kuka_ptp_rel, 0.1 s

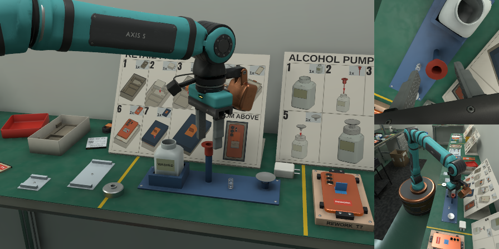R joints 6 10 92 0 78 2, 755 -68 119, -1 0 -100, 13 99 0, 56. Camera 165 -717 518, 58 72 -38, 77 -63 -1

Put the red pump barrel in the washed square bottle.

; hold
